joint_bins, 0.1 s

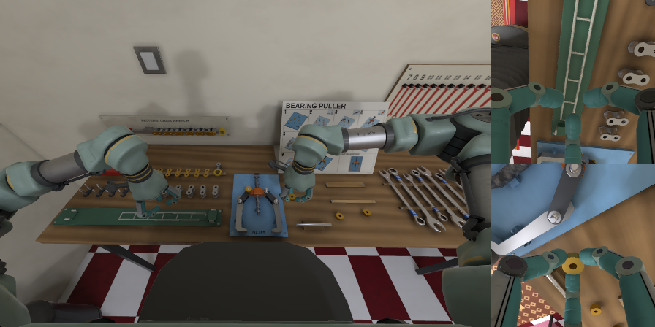R joints 98 38 -108 120 -119 90 -65, 429 -160 75, 0 0 -100, 50 -87 0, 18, tips 0 -17 146, 14 8 146, -16 9 146. L joints 70 58 -68 132 -139 125 65, 383 263 100, 0 0 -100, 79 62 0, 24, tips 0 20 133, 17 -10 133, -17 -10 133. Torso joints 330. Base. Head 0 46. Camera 121 1 567, 69 0 -73, 0 -100 0

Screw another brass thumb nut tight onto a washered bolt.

129 121 127 125 131 125 108 6 128 128 128 128 128 128 128 128 128 128 128 128 128 128 128 128 43 128 128 128 128 128 128 128 128 128 128 128 128 128 128 128
